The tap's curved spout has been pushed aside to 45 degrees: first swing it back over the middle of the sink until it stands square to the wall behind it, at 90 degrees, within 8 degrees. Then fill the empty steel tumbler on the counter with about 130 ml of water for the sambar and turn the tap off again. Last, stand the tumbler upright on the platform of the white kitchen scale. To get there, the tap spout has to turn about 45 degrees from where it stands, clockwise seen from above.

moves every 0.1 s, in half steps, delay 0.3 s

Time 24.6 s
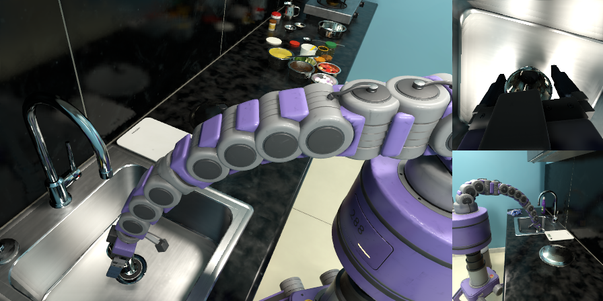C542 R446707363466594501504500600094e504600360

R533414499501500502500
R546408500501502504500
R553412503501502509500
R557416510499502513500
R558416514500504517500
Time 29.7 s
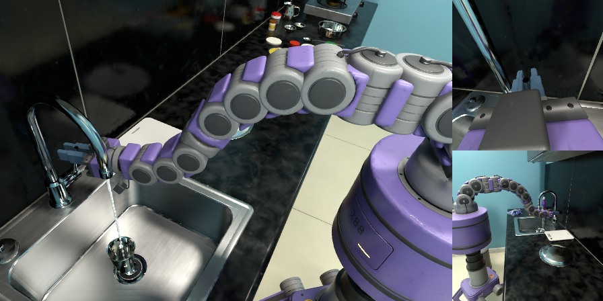C542 R412643397402507519519499598016e509590379

hold
hold
hold
hold
hold
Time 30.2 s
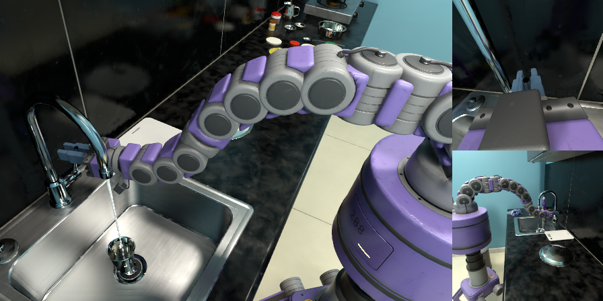C542 R412643397402507519519499598016e509590379

hold
hold
hold
hold
hold
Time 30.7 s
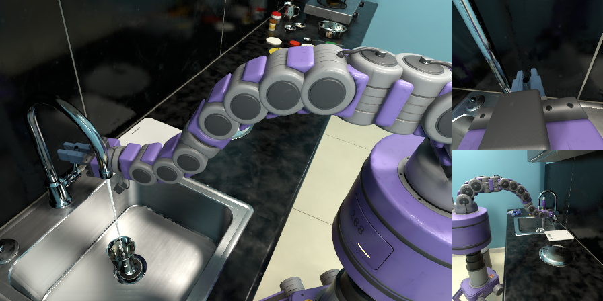C542 R412643397402507519519499598016e509590379

hold
hold
hold
hold
hold
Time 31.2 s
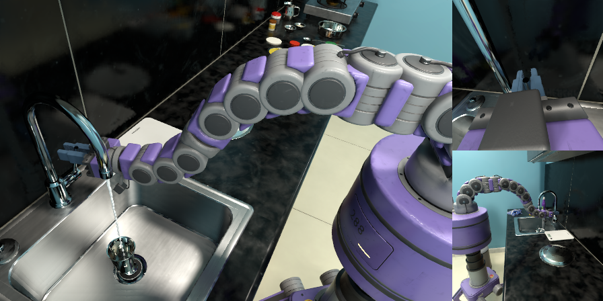C542 R412643397402507519519499598016e509590379

hold
hold
hold
hold
hold
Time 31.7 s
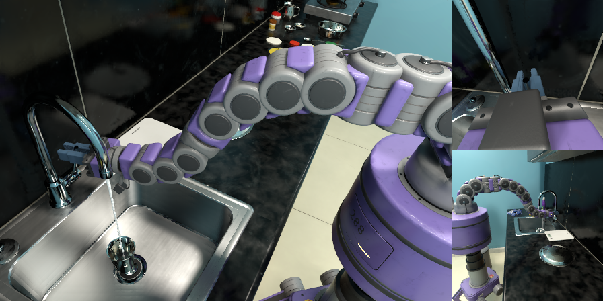C542 R412643397402507519519499598016e509590379

hold
hold
hold
hold
hold
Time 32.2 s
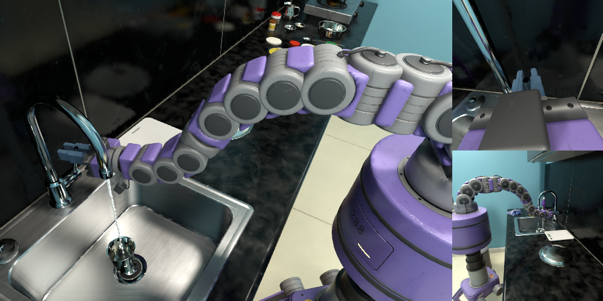C542 R412643397402507519519499598016e509590379

hold
hold
hold
hold
hold
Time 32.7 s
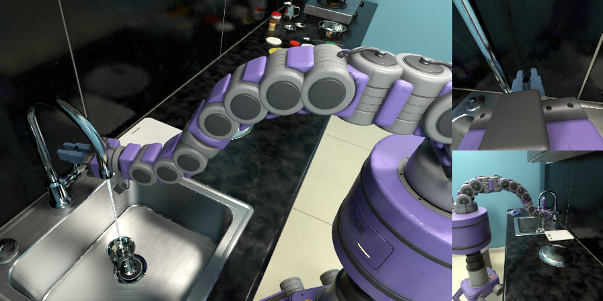C542 R412643397402507519519499598016e509590379

hold
hold
hold
hold
hold
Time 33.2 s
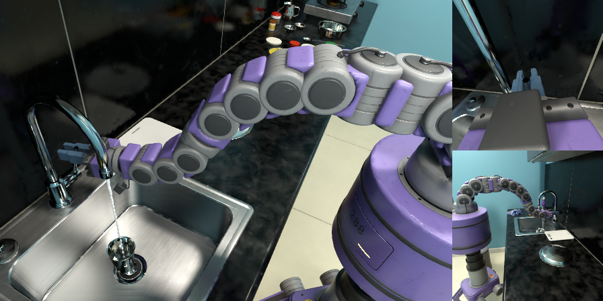C542 R412643397402507519519499598016e509590379

hold
hold
R503500501499500498500
R498502504494500492500
R490502507489500481500
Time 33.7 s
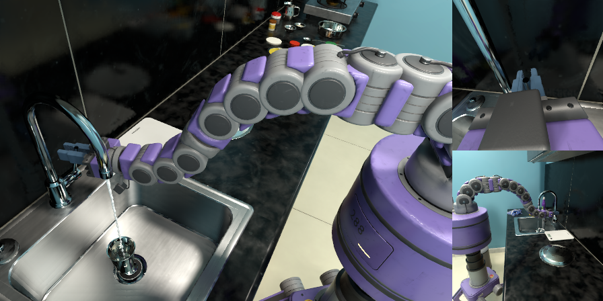C542 R412643397402507519519499598016e509590379

R484504508485500474500
R482506510484500470500
R485504510487500473500
R490504507488500479500
R495500503494500487500
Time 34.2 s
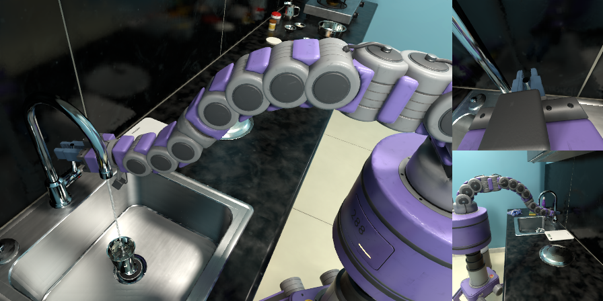C542 R409644399405525518519504598016e507583380

hold
hold
R503496501500500500500
hold
hold
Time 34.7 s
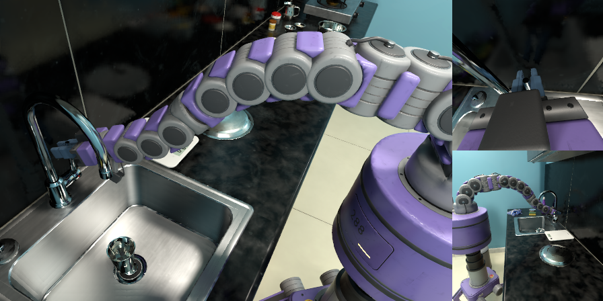C542 R408644400408534517520506598016e506579381

hold
hold
R502496499
hold
hold
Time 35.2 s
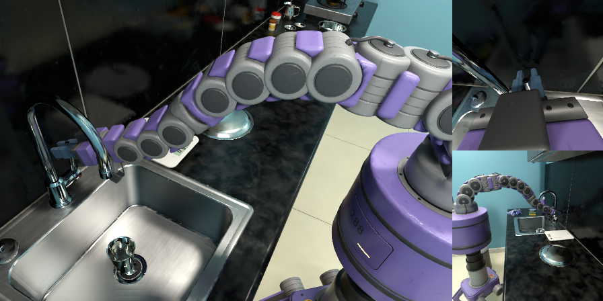C542 R408644400408534517520506598016e506579381

hold
R502496499500500500526
hold
hold
hold
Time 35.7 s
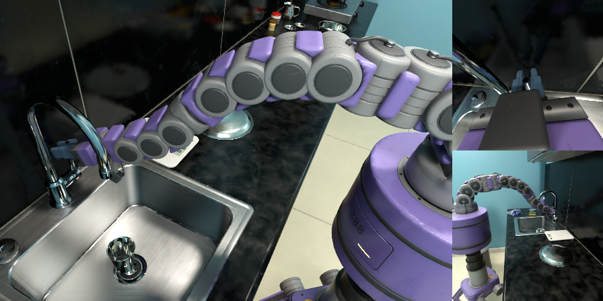C542 R408644400408534517520506598022e507579381

hold
hold
R509494499
R528488498497500499500
R551482497
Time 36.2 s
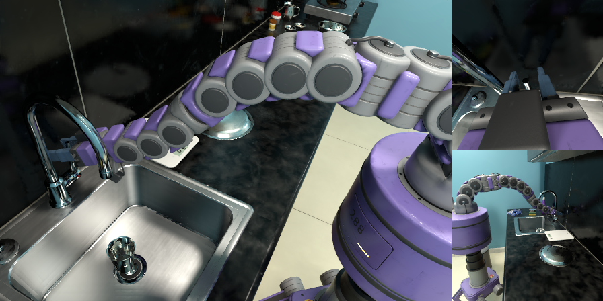C542 R407644400408534517520506598042e506579381

R576476492501500502500
R594478485503500498500
R604498476503498486500
R601516468502498477500
R599532457501496473500
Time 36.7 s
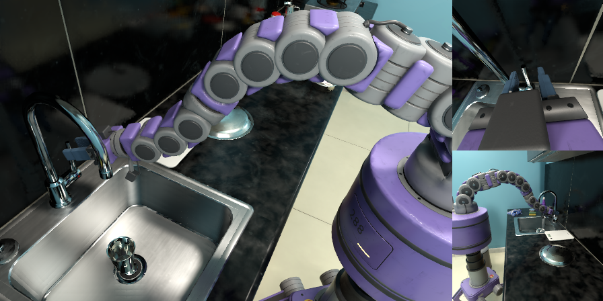C542 R423641398408535517520506598042e512568381

R593538452500496468540
R585544447499494467540
R580546443498492465540
R570546443497492463540
R562550439496492462533
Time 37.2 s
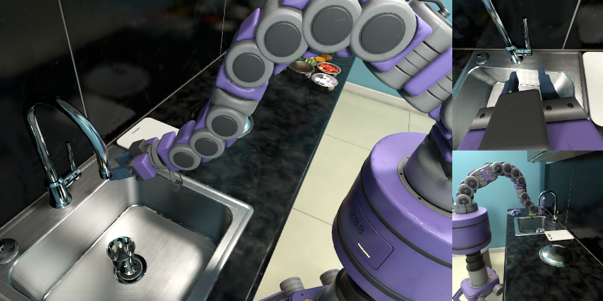C542 R449650387419557514517501599052e519558374

R555554439496490462500
R542558440495490465500
R521568445495492465500
R495574450495492465500
R467572462497492471500
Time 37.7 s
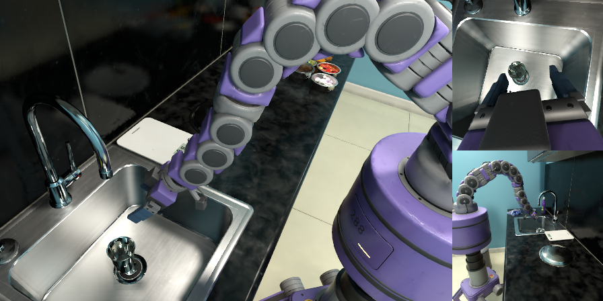C542 R464665372441581506509500600094e518556365

R454568475499494477500
R456552489500498483500
R468536492499498488500
R484514494
hold
